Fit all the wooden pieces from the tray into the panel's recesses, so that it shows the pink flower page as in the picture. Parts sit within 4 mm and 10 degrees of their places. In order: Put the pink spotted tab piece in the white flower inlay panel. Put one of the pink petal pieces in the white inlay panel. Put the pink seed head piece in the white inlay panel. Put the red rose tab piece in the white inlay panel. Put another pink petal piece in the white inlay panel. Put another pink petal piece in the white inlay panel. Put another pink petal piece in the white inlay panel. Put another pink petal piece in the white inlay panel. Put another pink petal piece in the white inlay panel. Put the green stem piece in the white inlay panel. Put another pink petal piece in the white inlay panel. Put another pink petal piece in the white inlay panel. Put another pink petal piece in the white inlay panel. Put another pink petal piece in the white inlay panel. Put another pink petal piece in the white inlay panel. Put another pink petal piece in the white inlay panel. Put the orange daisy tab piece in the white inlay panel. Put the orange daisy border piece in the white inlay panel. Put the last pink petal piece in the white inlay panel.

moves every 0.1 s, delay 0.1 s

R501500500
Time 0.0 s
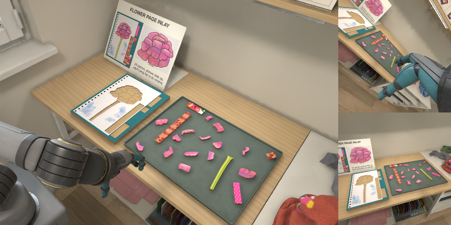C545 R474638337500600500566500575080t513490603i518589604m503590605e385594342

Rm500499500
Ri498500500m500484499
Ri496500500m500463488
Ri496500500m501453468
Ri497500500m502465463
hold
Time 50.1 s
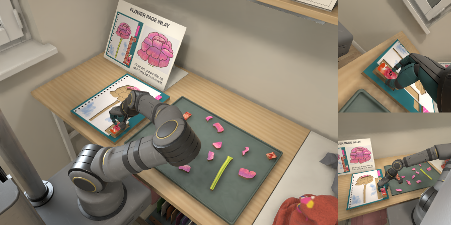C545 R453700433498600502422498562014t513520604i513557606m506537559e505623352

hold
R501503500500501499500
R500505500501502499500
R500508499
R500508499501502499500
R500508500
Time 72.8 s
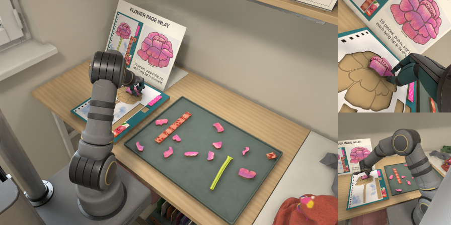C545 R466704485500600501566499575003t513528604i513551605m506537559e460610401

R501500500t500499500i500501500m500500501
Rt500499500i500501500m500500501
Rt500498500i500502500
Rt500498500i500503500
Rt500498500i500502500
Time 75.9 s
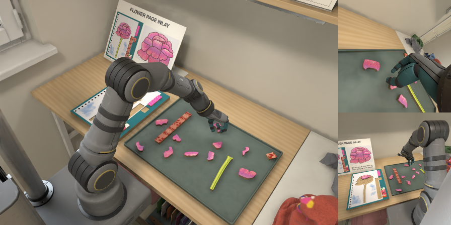C545 R551698423503600499597497475008t513525605i513554605m506537562e479606384

R548503463500518499500
R539504470500514500500
R528505478499510500500
R519505486499507500500
R510504492
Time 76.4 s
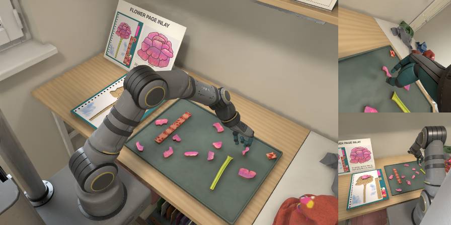C545 R568699411503600498590497456008t513525605i513554605m506537562e486611384

R505502497500502499500
hold
hold
hold
hold
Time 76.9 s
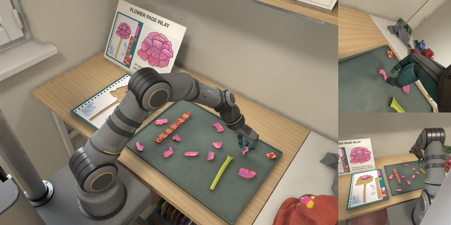C545 R570700409503600498588496453008t513525605i513554605m506537562e488613385

hold
hold
R499499500
hold
hold
R500500500
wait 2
R500504499
R500509499
R500514499
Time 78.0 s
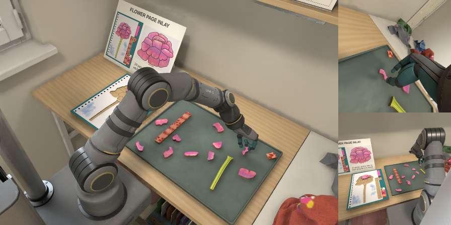C545 R570700409503600498588496453008t513525605i513554605m506537562e488613385

R500516499
R500514499e506506500
R500511499t500503500i500498500e505504499
R500507500t500505500i500496500e504503499
R500503500t500505500i500496500
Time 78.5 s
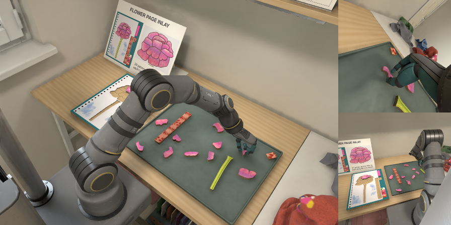C545 R570705409503600498588496453007t513525605i513554605m506537562e489615386

Rt500505500i500495500
Rt500505500
Rt500503499i500497499
Rm500500498
R500496500
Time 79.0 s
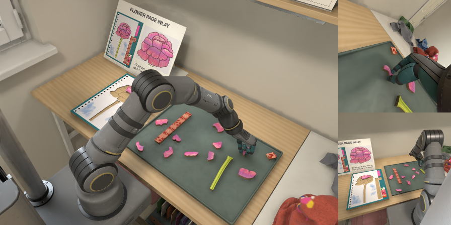C545 R570706409503600498588496453001t513529605i513550606m506537562e490615386

R499490501m500500497
R496485503500499500500
R491482507500497500500
R481482514500495500500
R471483522500493500500
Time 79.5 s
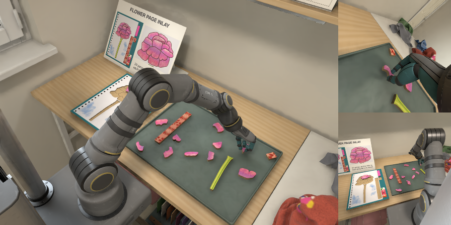C545 R568702410503600498589496454002t513529605i513550605m506537559e488613385

R458487531500491501500
R449491538500488501500
R440495545500486501500
R434497549500485500500
R431499551500484500500
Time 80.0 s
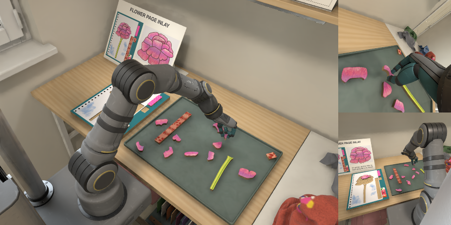C545 R551698423503600499594496467002t513529604i513550605m506537559e479607385

R429499552500484500500
R429500553500483501500
R429500553500483501500
R429499553500483501500
R428500552500483500500e485502511
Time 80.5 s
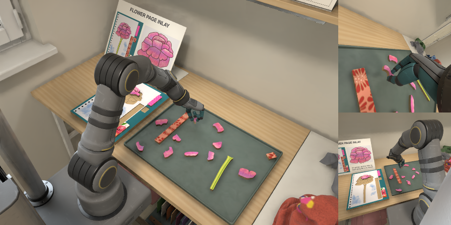C545 R523698443504600499599496489002t513529604i513550605m506537559e469603387

R429499552500484500500
R429500552500483500500
R429499553501483501500
R429500552500483501500
R433500550501484501500
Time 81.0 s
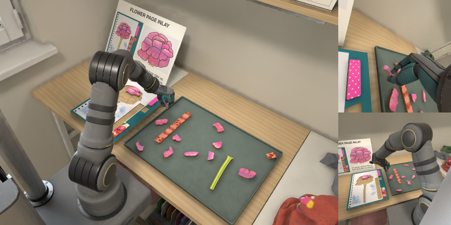C545 R495697463504600500599496511002t513529604i513550605m506537559e463605393

R438501545500486500500
R448503538501488500500
R458504530500490500500
R471505521500493501500
R481505514500495501500
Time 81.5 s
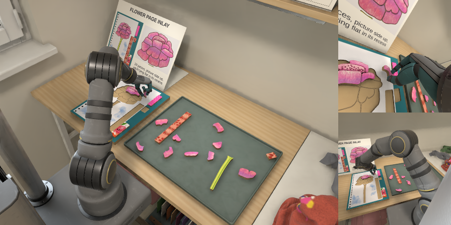C545 R473698479504600501596496528002t513529604i513550605m506537559e457611402

R490504508
hold
hold
R501499500501500500500
hold
hold
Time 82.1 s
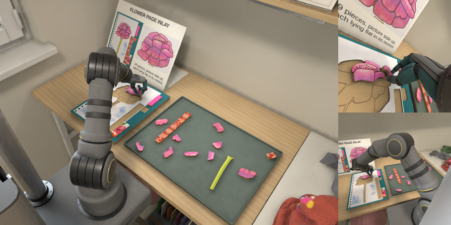C545 R469700482503600501595497531002t513529604i513550605m506537559e456613404

R501502499501501499500
R501504500
R501507500501501499500
R501507500
R500506499
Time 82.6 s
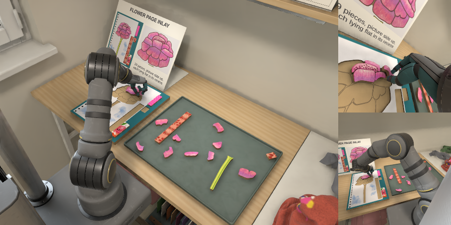C545 R469701482504600502595495530002t513529604i513550605m506537559e455613405

R498505499
R498504499
R499504499
hold
hold
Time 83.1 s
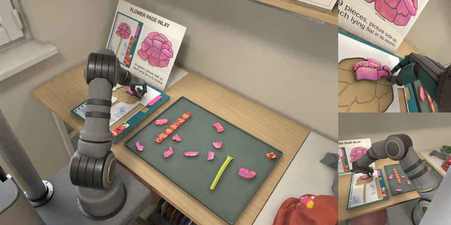C545 R469703482504600502595495530002t513529604i513550605m506537559e455614405

hold
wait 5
R501500499501499496500
R500501500502498492500
R500501500503498492500
hold
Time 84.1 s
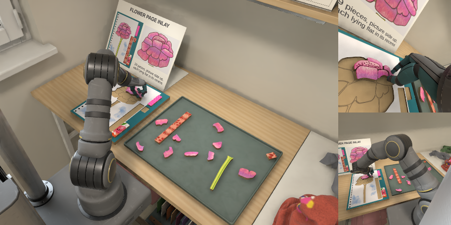C545 R469704481509600503595491531002t513529604i513550605m506537559e453615406

Rt500501500i500499500
Rt500499500i500501500
Rt500499500i500502500
Rt500498500i500502500
Rt500497500i500503500
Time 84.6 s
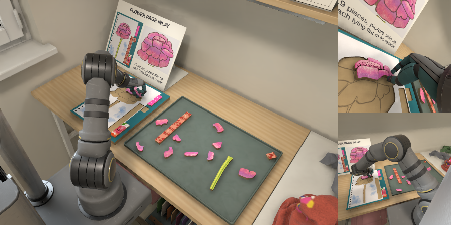C545 R469704482512599505594487532003t513528605i513551605m506537559e453615406

Ri500502500m500500501
Rm500500502
R501499499
R501495499m500500502
R501490498499501500500
R504488495499503500500
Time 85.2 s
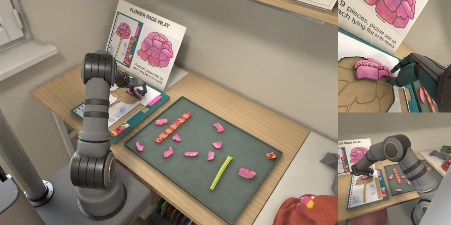C545 R469703482512599505594487532007t512525605i513554605m506537561e453614406

R507488490500506500500t500498500i499502500m500500501
R514489481500512501500t500496500i499504500
R521490471500518501500e508490489
R529491460500526502500i500502500
R536494449499532502500
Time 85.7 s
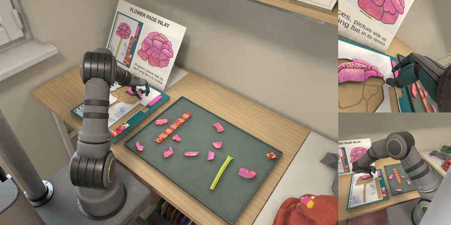C545 R473699476512599503597488519012t512522605i512557605m506537562e454612403

R542496441499538502500
R546498435499542503500
R547499432500544503500
R549500430500545503500
R549499429500545502500
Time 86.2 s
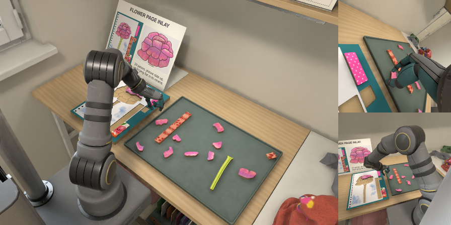C545 R489698453508600498595492469013t512521605i513557605m506537562e458607397

R549500429500545502500
R549500429501545502500
R549500430502544502500
R546501433502542502500
R542501438501539502500
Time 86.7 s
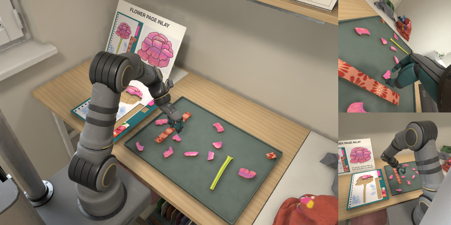C545 R508698426504600497561495421013t512521605i513557605m506537562e464604390

R535503448501533501500
R528504458501526501500
R520505470501519500500
R514505480500512500500
R508504489500507500500
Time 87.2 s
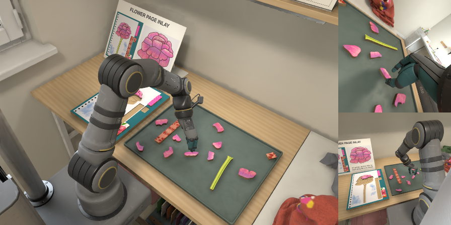C545 R521699407501600498524498403013t512521605i513557605m506537562e472604387

hold
hold
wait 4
R500500501e503500498
hold
hold
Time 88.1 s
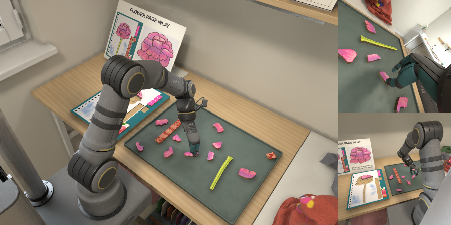C545 R522700406501600497521497402013t512521605i513557605m506537562e472605387

hold
hold
hold
R500504499
R499508499
R499513498
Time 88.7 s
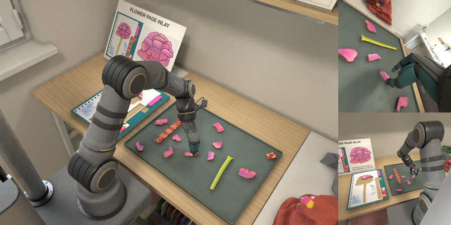C545 R522701406501600497521497402013t512521605i513557605m506537562e473605387

R499514499
R500513499
R500511500t500504500i500497500
Rt500506500i500494500
Rt500506500
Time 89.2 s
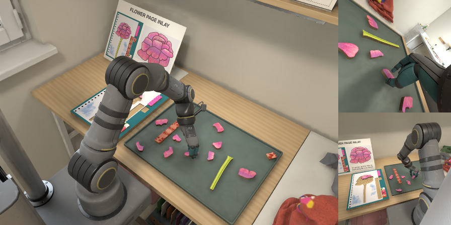C545 R521706406501600497521497402009t512524605i513555606m506537562e475607389

Rt500505500i501494500
Rt501503499i501496499
Ri501496498m500500498
R501500500m500500497
R501495500t500504499
R500490500m500500498
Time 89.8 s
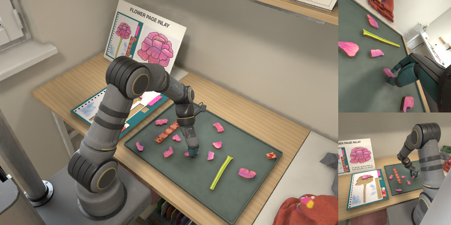C545 R521706406501600497521497402007t513525605i513553605m506537561e475607389

R498485503500497500500
R495483507500494500500
R490483515500487500500
R484484522499480500500
R477487531499472500500
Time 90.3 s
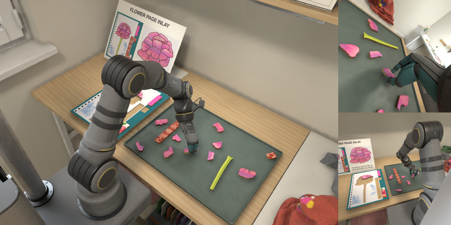C545 R520701408501600498527497404007t513525605i513553605m506537559e472605387

R471491538499465500500
R466495545499460499500
R463498549499456499500
R461499552499453499500
R460499553500452499500
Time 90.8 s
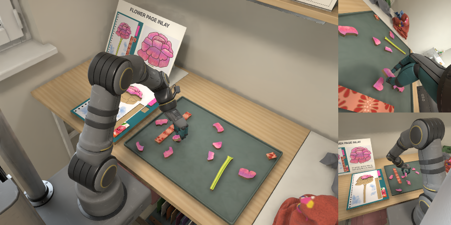C545 R509698422503600497566496425007t513525605i513553605m506537559e465602386

R460499553500452499500
R459500553500452499500
R460500553500452499500
R460500553500452499500
R460499553501452499500
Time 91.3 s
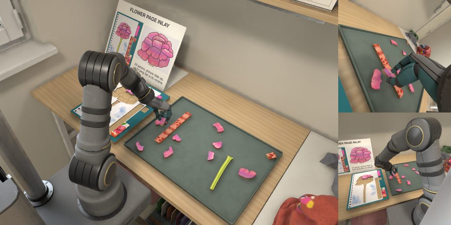C545 R493698443506600499598494480007t513525605i513553605m506537559e458601387

R460499553501451499500
R460499552501451500500
R461500552501452499500
R463500549501455499500
R466501545501458499500
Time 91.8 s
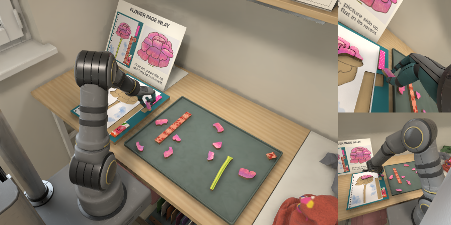C545 R477698463507600503590493543007t513525605i513553605m506537559e456601388

R472502538501465500500e506506509
R478504531501471500500
R486504522501480501500
R491504515501486501500
R496503508
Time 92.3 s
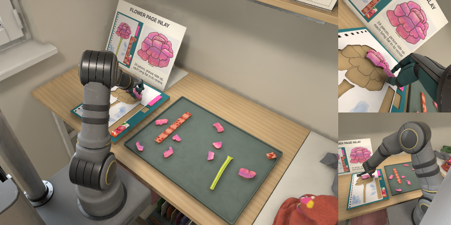C545 R466699478506600506561492579007t513525605i513553605m506537559e457604392

hold
R500501501
hold
hold
R501501500501503500500
R501503500501505500500
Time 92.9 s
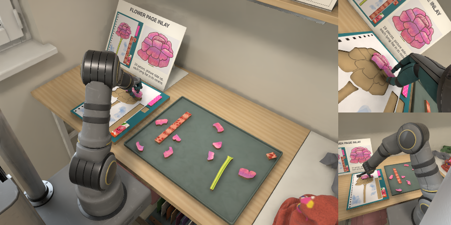C545 R464700480505600507555491583007t513525605i513553605m506537559e458605393

R501506500
R501507500500503500500
R501506500500502500500
R501503501
hold
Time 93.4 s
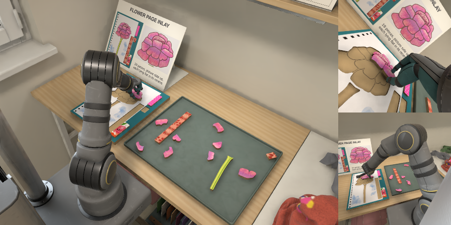C545 R465702480505600508559491580007t513525605i513553605m506537559e457606395

hold
hold
Rt501503499i500498500
Rt500501500i500499500
Rt500499500i500501500
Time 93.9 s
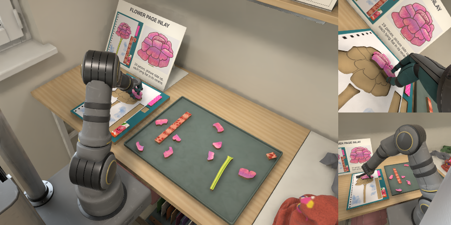C545 R465702480505600508560491580007t513525605i513553605m506537559e457606396

Rt500498500
Rt500498500i500502500
Rt500498500i500502500
Rt500498500m500500501
Rm500500502
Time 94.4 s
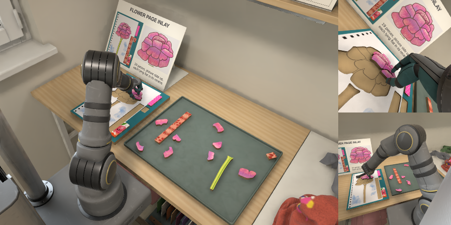C545 R465702480505600508560491580011t512523605i513555605m506537559e457606396

Rm500500503
R501495500i499501500
R501491499
R504490496500502500500i500501500
R509492491500503500500t500499500i500502500
R517494483500507500500i500501500
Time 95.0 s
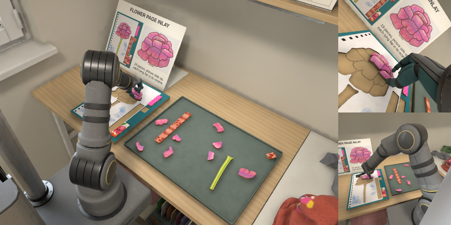C545 R465700480505600508560491579012t512522605i513557605m506537562e457605394

R526493474499510501500
R535494464499514501500
R543495455499517501500
R551497447499520501500
R556499442499523501500
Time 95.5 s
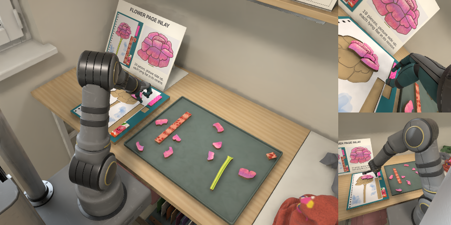C545 R477698468505600506572492569014t512521605i513558605m506537562e457601388

R559500439499524501500
R559500438498525501500
R560500438498524501500
R560500438498525501500
R560500438499524501500
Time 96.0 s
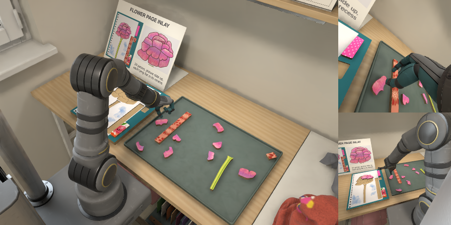C545 R499698445505600503590494543014t512521605i513558605m506537562e458597378

R559500438499525501500
R559500438499524501500
R559500438499524501500
R556501441499523501500
R552502446500521501500
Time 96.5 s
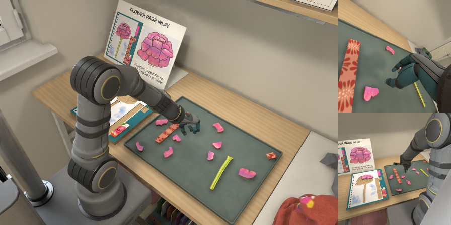C545 R525698419504600501600496509014t512521605i513558605m506537562e461596372

R544503454500518501500
R536504463500514501500
R525505474500510500500
R517505483500507500500
hold
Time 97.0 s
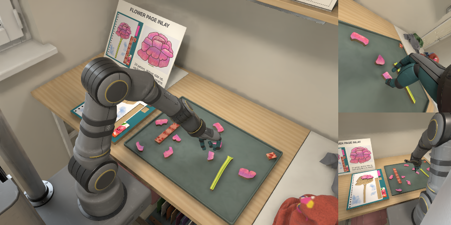C545 R538699405503600500599497490014t512521605i513558605m506537562e466597373

R505502495
hold
hold
hold
hold
R500504500
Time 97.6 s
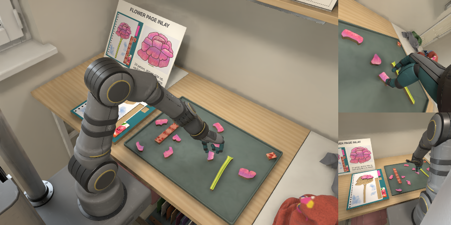C545 R539700404503600500599497488014t512521605i513558605m506537562e467598373

R500509500
R499514500
R499516499
R500514500
R500511500t500504500i500497500m499499501
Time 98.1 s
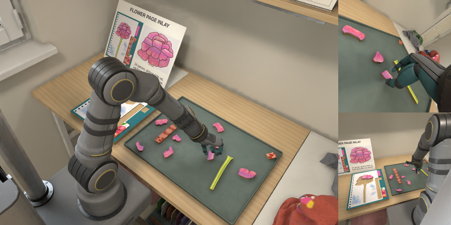C545 R539704404503600500599497489014t512521605i513558605m506537562e469599376

R501507500t500506500i500495500
Ri500495500
Rt500505500i500495500
Rt501502499i501497499
Rt501503499i501497499m500500498
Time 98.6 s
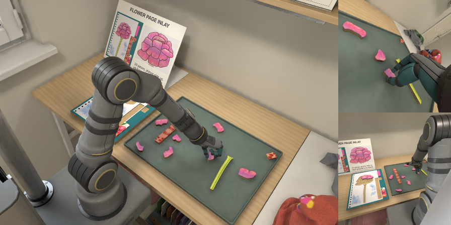C545 R539706404503600500599497489007t512525605i513554606m505536563e470600377

R500499500
R500495500m500500497
R499490501
R497486504500499500500
R493483508500498500500
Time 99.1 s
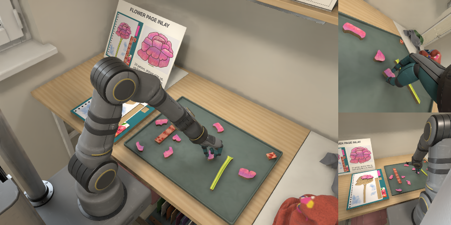C545 R539705404503600500599497488007t513525605i513554605m505536560e469599376

R485482516500495500500m500500499
R477483525500492500500
R467487535500489500500
R459492543500486501500
R451496550499484501500
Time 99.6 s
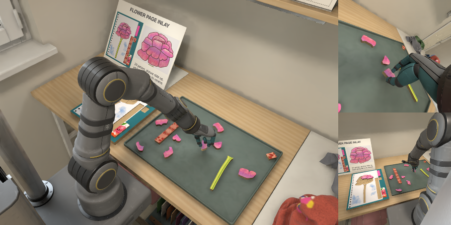C545 R530698414503600500600497499007t513525605i513554605m505536559e463596372

R447498554500483501500
R444499558500482500500
R443499559500481500500
R443500559500481500500
R443500559500481500500
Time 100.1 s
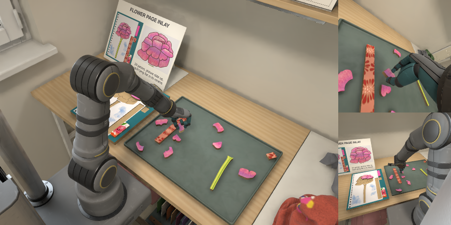C545 R510698433503600500598497521007t513525605i513554605m505536559e459596374

R442500559500481501500
R442500559500481501500
R442500559500481501500
R443500558501481501500
R443500559501481500500e500513529
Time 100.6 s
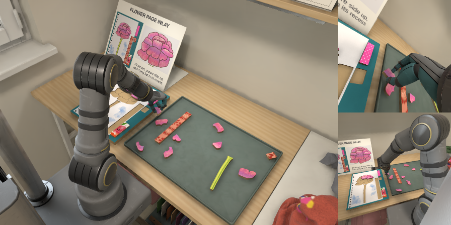C545 R488698456503600500590497544007t513525605i513554605m505536559e458599382

R443500559501481500500
R442500559501481500500
R443500558501481501500
R446500555501482501500
R451501550500484501500
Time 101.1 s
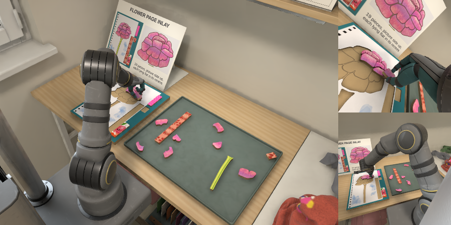C545 R465698479502600501576497566007t513525605i513554605m505536559e457605394

R459503542500486500500
R467504534501489500500
R477505524501492500500
R485505516501495500500
R492503509
